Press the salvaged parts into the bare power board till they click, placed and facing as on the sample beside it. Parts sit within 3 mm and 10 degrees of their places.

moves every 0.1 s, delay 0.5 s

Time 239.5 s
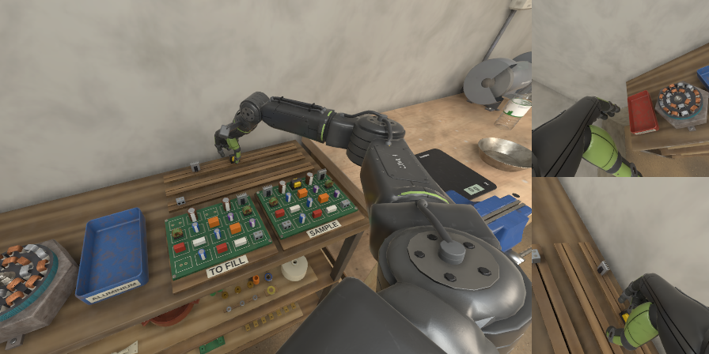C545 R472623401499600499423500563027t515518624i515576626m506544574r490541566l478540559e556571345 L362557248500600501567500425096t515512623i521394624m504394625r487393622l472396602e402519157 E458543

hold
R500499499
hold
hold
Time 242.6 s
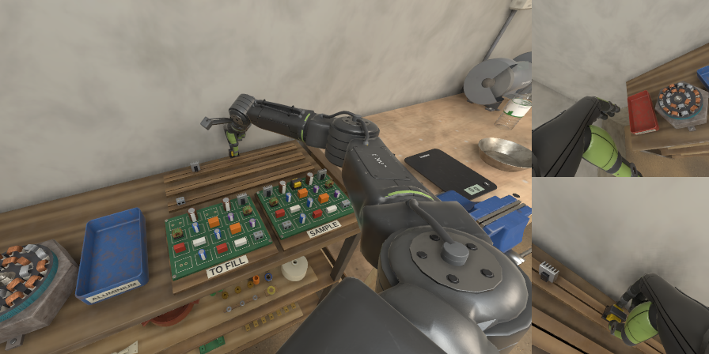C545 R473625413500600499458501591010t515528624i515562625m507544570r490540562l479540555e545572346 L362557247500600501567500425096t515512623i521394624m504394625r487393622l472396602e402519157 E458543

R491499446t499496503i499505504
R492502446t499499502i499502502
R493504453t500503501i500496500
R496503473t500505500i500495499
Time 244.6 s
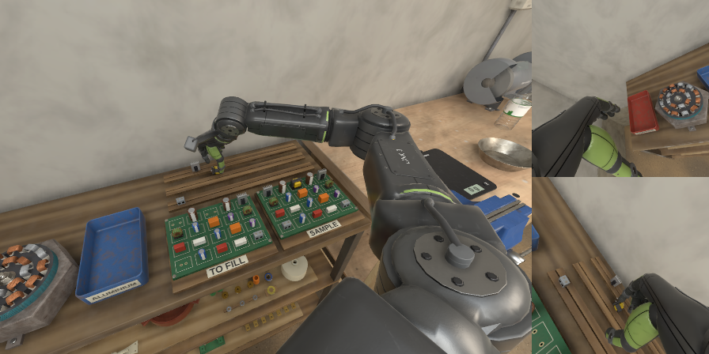C545 R464614379502600505423498563030t515515624i515578626m506543574r491540566l479539560e557567346 L362557248500600501567500425096t515512623i521394624m504394625r487393622l472396602e402519157 E458543

R497500519504470502500
R497501517503474502500
R498503513503478502500
R499507509502484502500
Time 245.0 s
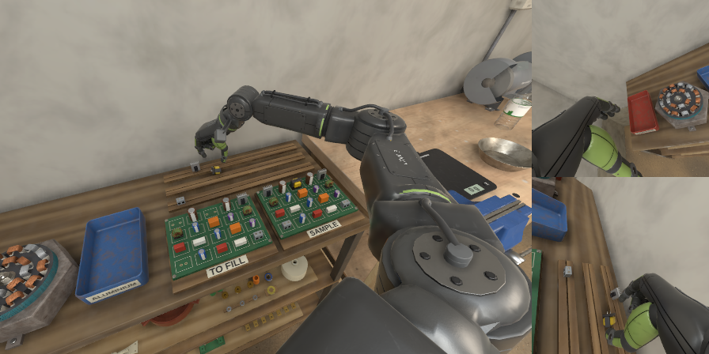C545 R462614388497599511403494523031t515515624i515578626m506543574r491540566l479539560e556568346 L362557248500600501567500425096t515512623i521394624m504394625r487393622l472396602e402519157 E458543

R500511505501490501500
R501517502501494501500
R501521501
R501522500
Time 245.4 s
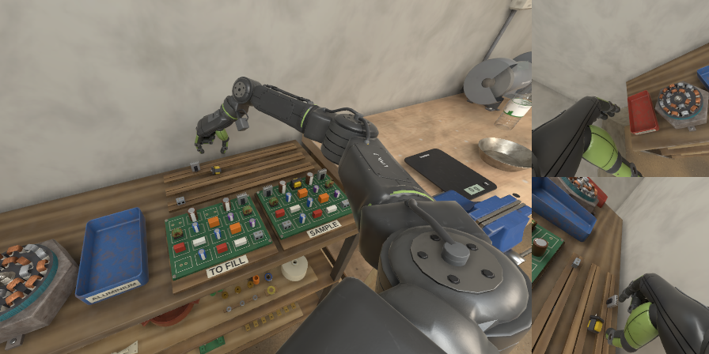C545 R460614397488598512402490482031t515515624i515578626m506543574r491540566l479539560e544571346 L362557248500600501567500425096t515512623i521394624m504394625r487393622l472396602e402519157 E458543

R501520499
R501514499
R501508499
R501503499
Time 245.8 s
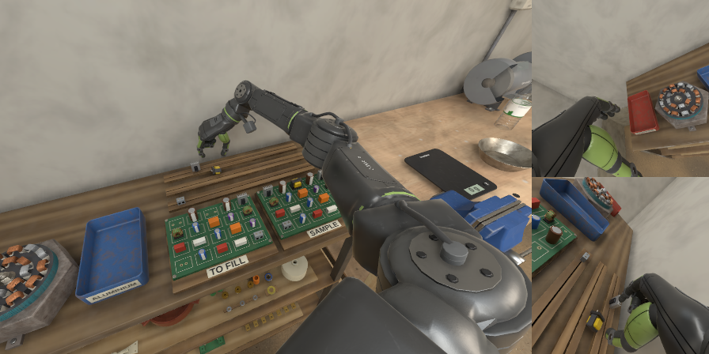C545 R459620399484598512406488468031t515515624i515578626m506543574r491540566l479539560e535573346 L362557247500600501567500425096t515512623i521394624m504394625r487393622l472396602e402519157 E458543

R501501499
hold
hold
hold
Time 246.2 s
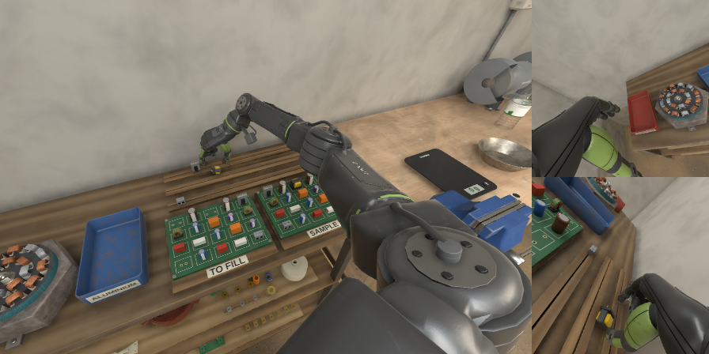C545 R459628399484598512406489468031t515515624i515578626m506543574r491540566l479539560e533577345 L362557247500600501567500425096t515512623i521394624m504394625r487393622l472396602e402519157 E458543

hold
hold
R502498499
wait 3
R501508499501499501500
R502517499501498501500
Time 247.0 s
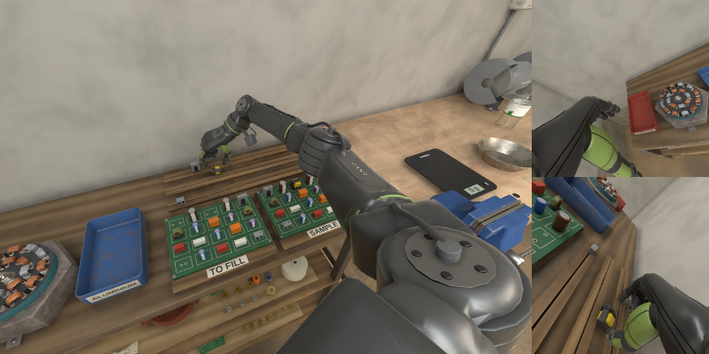C545 R459629399484598512406489468031t515515624i515578626m506543574r491540566l479539560e532578345 L362557247500600501567500425096t515512623i521394624m504394625r487393622l472396602e402519157 E458543

R502516499
R502509500500499501500
R501504499
R501502499
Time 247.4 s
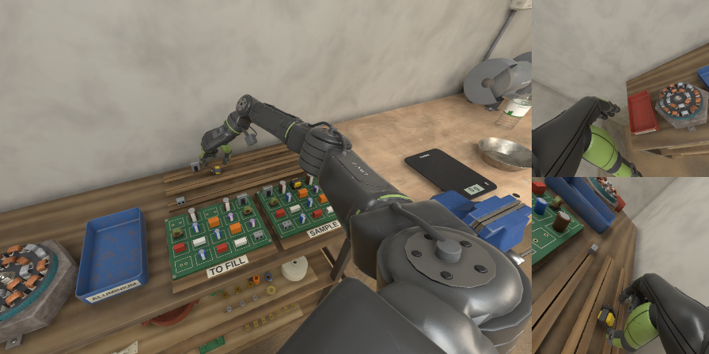C545 R459629399484598512406489468031t515515624i515578626m506543574r491540566l479539560e533578345 L362557247500600501567500425096t515512623i521394624m504394625r487393622l472396602e402519157 E458543

hold
R501500499
hold
R501499499
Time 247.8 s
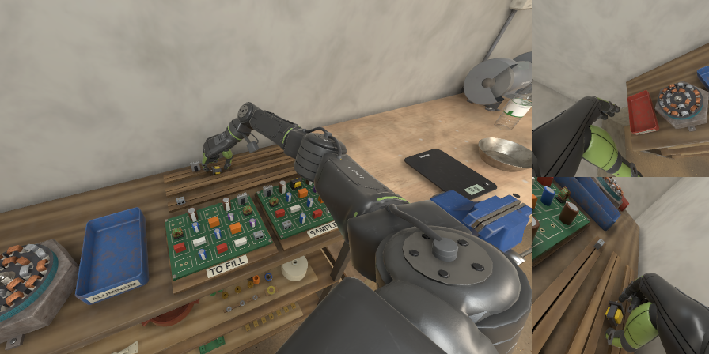C545 R460635399482598513407488466031t515515624i515578626m506543574r491540566l479539560e530580343 L362557247500600501567500425096t515512623i521394624m504394625r487393622l472396602e402519157 E458543

Rt500506500i500494500
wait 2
Rt500504500i500494500
Rt500503500i500494500
Rt500503500i500494500
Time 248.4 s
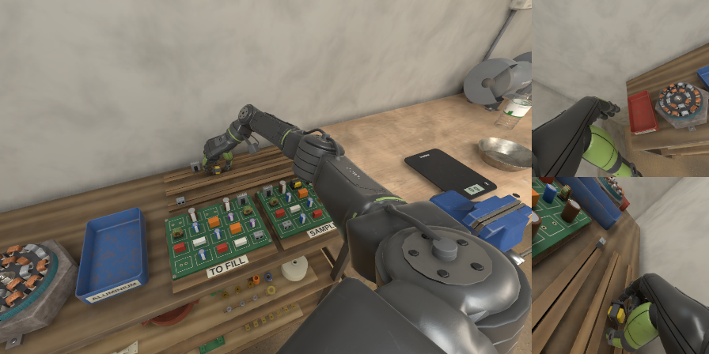C545 R459636399482598513407487466031t515515624i515578626m506543574r491540566l479539560e530581343 L362557247500600501567500425096t515512623i521394624m504394625r487393622l472396602e402519157 E458543

Rt500503500i500494499
Rt500504500i500494499
Ri500499500
Rt500504499i500495499r500500499
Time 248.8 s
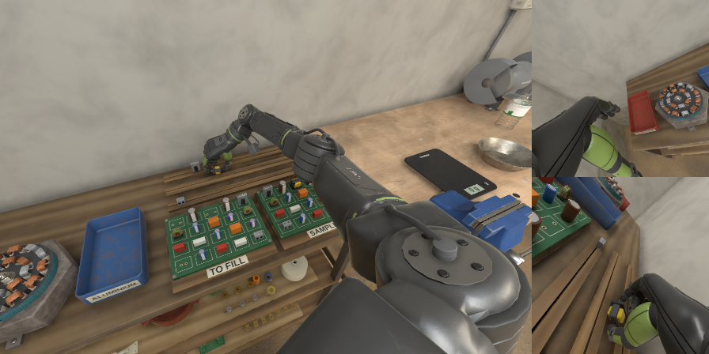C545 R459636400482598513407487466022t515521624i515572626m506543574r491540566l479539560e530581343 L362557247500600501567500425096t515512623i521394624m504394625r487393622l472396602e402519157 E458543

Rt500509498i501490497m500500497r500500497l500500498
Rt501513497i502484496
Ri502486496m500500497r500500497l500500497
Rt501514497i502486496m500500497r499500497
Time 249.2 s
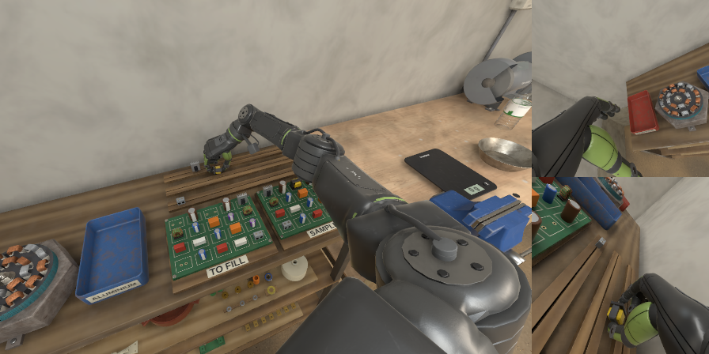C545 R459636400482598513407487466016t515524624i515566625m506543574r491540566l479539560e530581343 L362557247500600501567500425096t515512623i521394624m504394625r487393622l472396602e402519157 E458543

Rm500500497l501500498
Rm500500497r500500497l501501498
Rm500500497l501501498
Rm500500497r500501497l500500498
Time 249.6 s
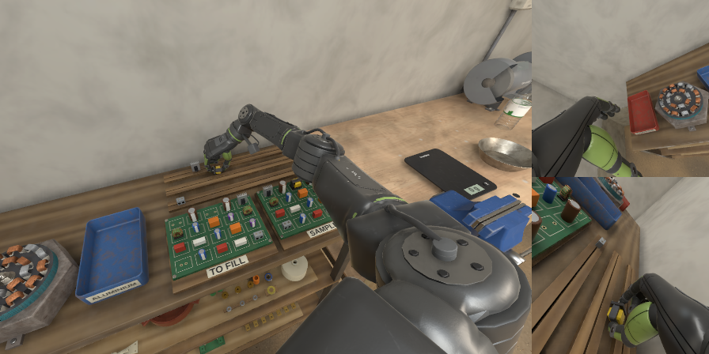C545 R460636400482598513407487466014t515525624i515565625m506543572r491540564l479539558e530581343 L362557247500600501567500425096t515512623i521394624m504394625r487393622l472396602e402519157 E458543

Rm500500497l500500498
hold
Rm500501498r500501498l500501498
hold
R501498499
R501496499m500501499r499501499l500501499
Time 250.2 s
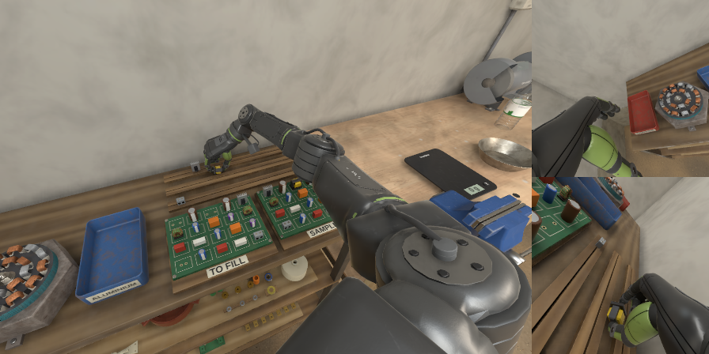C545 R459636400482598513407487466014t515525624i515565625m506543566r490540559l479540554e530581343 L362557247500600501567500425096t515512623i521394624m504394625r487393622l472396602e402519157 E458543

R501492499501500500500e504495502
R501487500503500500500e511493502
R500484501507500501500
R500486503513499502500
R499491505518499503500
R499496506521498504500
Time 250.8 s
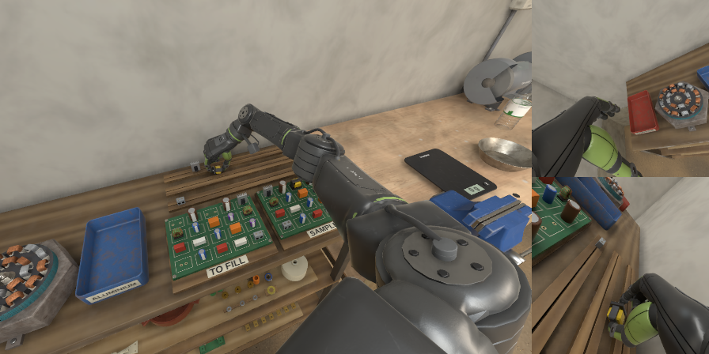C545 R459635399482598513407487466015t515525624i515565625m506544563r490542557l478541552e530580343 L362557247500600501567500425096t515512623i521394624m504394625r487393622l472396602e402519157 E458543

R499500506522498504500
R499502506522498504500
R499504506520498504500
R499507504515499504500
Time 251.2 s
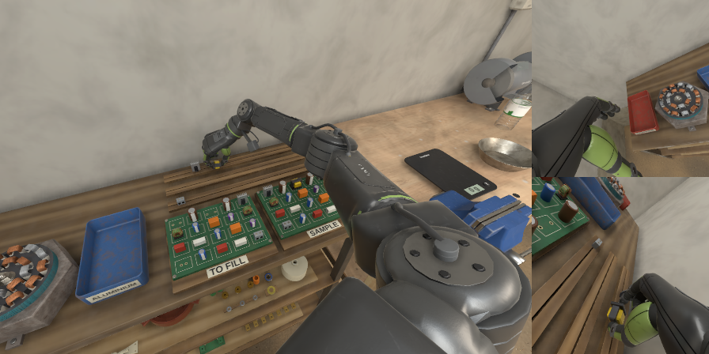C545 R459630401481595523407490464015t515525624i515565625m506545563r490542556l478542551e538579345 L362557247500600501567500425096t515512623i521394624m504394625r487393622l472396602e402519157 E458543

R500509502510499502500
R500507500505499501500
R500504499
hold
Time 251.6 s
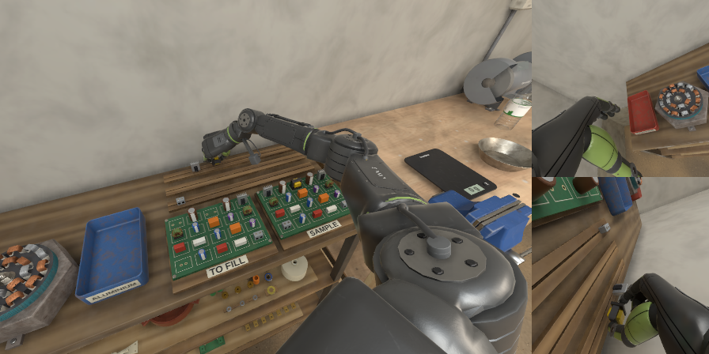C545 R458630405475582551408497460015t515525624i515565625m506545563r490542556l478542551e547581344 L362557248500600501567500425096t515512623i521394624m504394625r487393622l472396602e402519157 E458543

hold
hold
R500500499499500498500
R500502499498499497500
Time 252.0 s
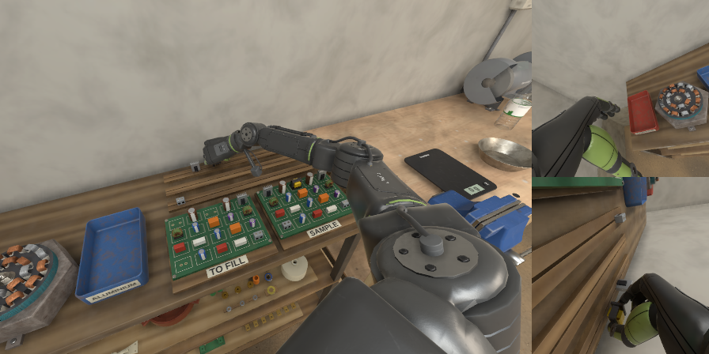C545 R457633407471572563409500458015t515525624i515565625m506545563r490542556l478542551e550585342 L362557248500600501567500425096t515512623i521394624m504394625r487393622l472396602e402519157 E458543

R500503499e495498501
R501503499e498498501
R501502499
R501501499
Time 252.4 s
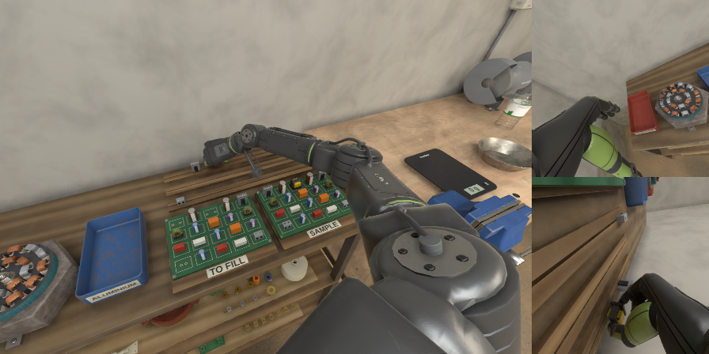C545 R457634406471572563409500458015t515525624i515565625m506545563r490542556l478542551e550585342 L362557248500600501567500425096t515512623i521394624m504394625r487393622l472396602e402519157 E458543

hold
hold
Rt501511497i501490497
Rt500504499i500497499
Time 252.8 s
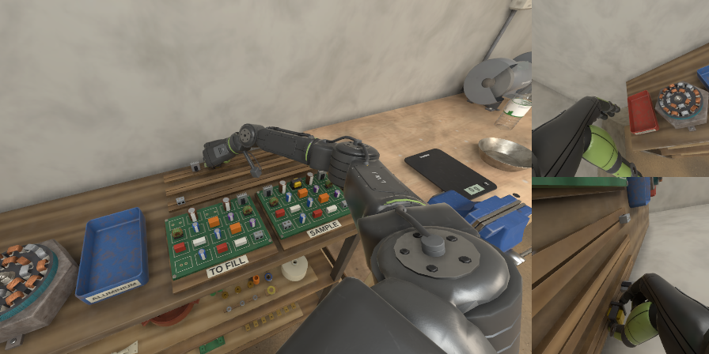C545 R457635406473574562409502458015t515525624i515565625m506545563r490542556l478542551e548584343 L362557248500600501567500425096t515512623i521394624m504394625r487393622l472396602e402519157 E458543

R501500500t500499500i500501500
Rt500497500i500503500
Rt500495500i500505500
Rt501488500i500513500m500499505r500500503l501498502
Rt501492500i500511500m500499506r500499504l500499503
Rt501496500m500500506r500500505l501498506
Rm500500506r500500504
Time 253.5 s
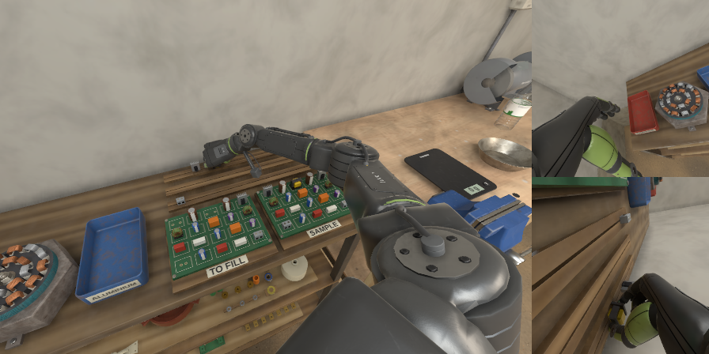C545 R457636406473574562409502458017t514524624i515566625m506545563r490542556l478542551e548584343 L362557248500600501567500425096t515512623i521394624m504394625r487393622l472396602e402519157 E458543

Rm500500505r500500504l500500503
Rm500499504r500500502l500500502
Rm500500502r500500502l500500502
hold
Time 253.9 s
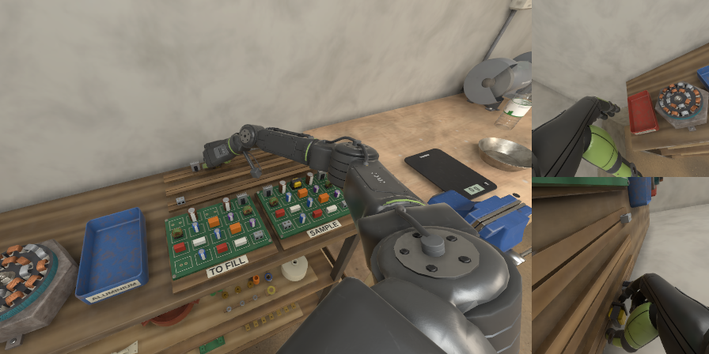C545 R457636406473574561409502458032t515514624i515578625m506544568r490542559l478541554e548584343 L362557248500600501567500425096t515512623i521394624m504394625r487393622l472396602e402519157 E458543

Rr500499501
R501498499r500499501
R501495499
R501490499r500499501
R501484498499501500500
R502480496498503499500
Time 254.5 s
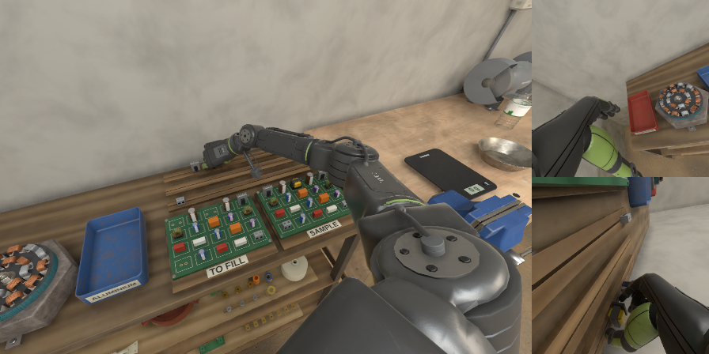C545 R457636406473574562409502458032t515515624i515579625m506544574r490542565l478540559e548584343 L362557248500600501567500425096t515512623i521394624m504394625r487393622l472396602e402519157 E458543

R502482494495506498500
R503486492493509497500
R505492489490511497500
R505496487487514497500
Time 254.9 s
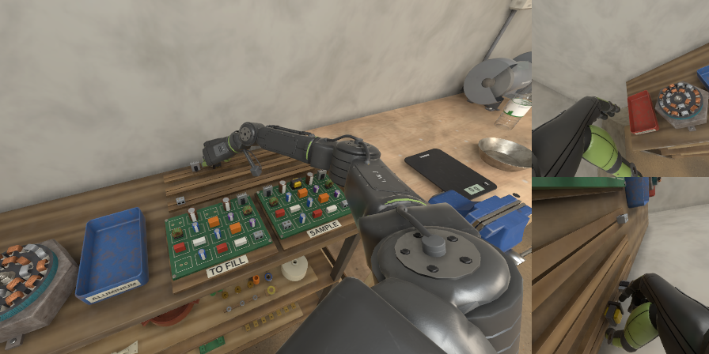C545 R457633406473574562409502458032t515515624i515579625m506544574r490540566l478540559e549583343 L362557248500600501567500425096t515512623i521394624m504394625r487393622l472396602e402519157 E458543

R506497487483518497500
R506496487481520497500
R506497488479522499500
R506498490478523500500
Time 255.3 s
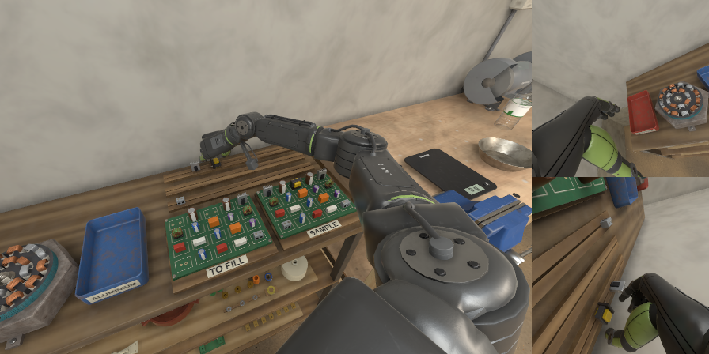C545 R459627403482580558406502467032t515515624i515579625m506544574r490540566l478540559e551578344 L362557248500600501567500425096t515512623i521394624m504394625r487393622l472396602e402519157 E458543

R505498494477524502500e493494502
R504498497478524504500
R504499500479523506500
R503499502479523508500
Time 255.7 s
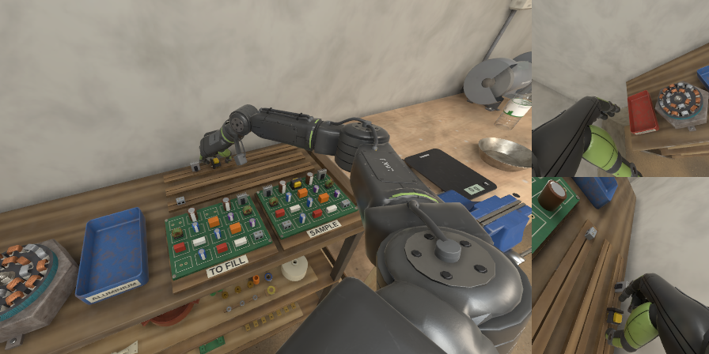C545 R462627397498593538400501493032t515515624i515579625m506544574r490540566l478540559e551575345 L362557248500600501567500425096t515512623i521394624m504394625r487393622l472396602e402519157 E458543

R503499505480524510500
R502500508481524512500
R501501512482523513500
R500501514483523514500
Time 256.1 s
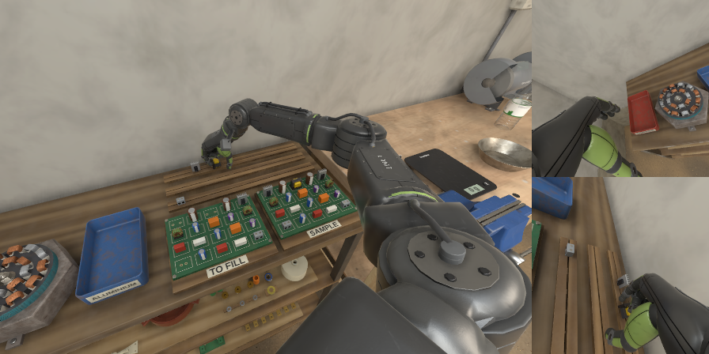C545 R464627394503600505404501527032t515515624i515579625m506544574r490540566l478540559e549573346 L362557248500600501567500425096t515512623i521394624m504394625r487393622l472396602e402519157 E458543

R499500515485523515500
R498500515488521515500
R498500515490519514500
R498501514492516513500
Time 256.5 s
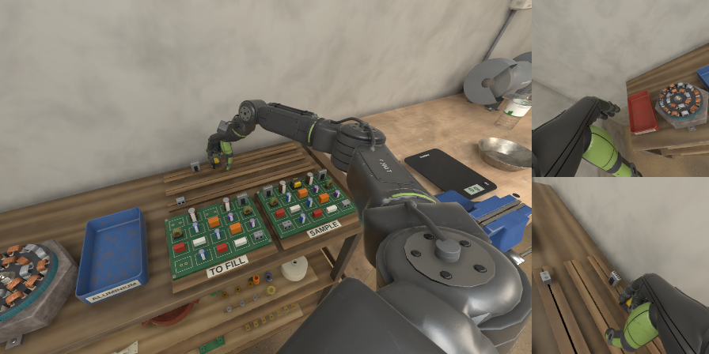C545 R464627396484596477419501559032t515515624i515579625m506544574r490540566l478540559e549575345 L362557248500600501567500425096t515512623i521394624m504394625r487393622l472396602e402519157 E458543

R498504512495513511500
R498506509497510508500e497506499
R498506506498506505500
R499505504499504503500
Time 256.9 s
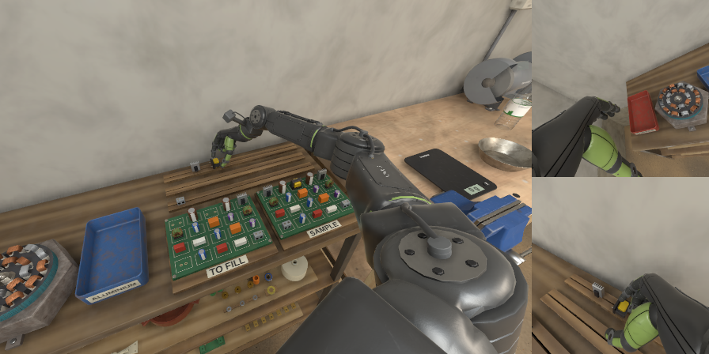C545 R461627402455583467442501581032t515515624i515579625m506544574r490540566l478540559e549579344 L362557248500600501567500425096t515512623i521394624m504394625r487393622l472396602e402519157 E458543

R500504500499502502500
hold
hold
hold
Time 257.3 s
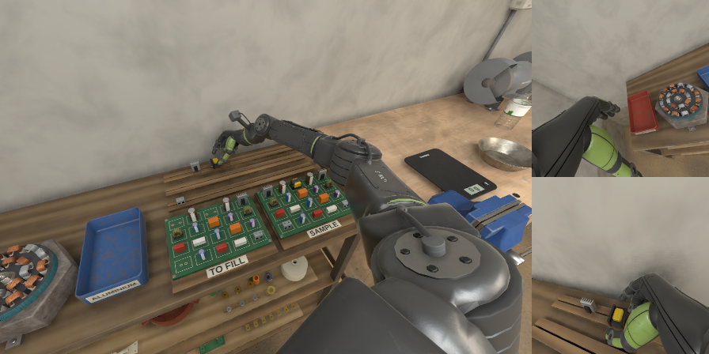C545 R460629408438573470457501590032t515515624i515579625m506544574r490540566l478540559e549583343 L362557248500600501567500425096t515512623i521394624m504394625r487393622l472396602e402519157 E458543

R499504500502498501500
R498510500504497502500
R499511499503498501500
R501507499
R501505499
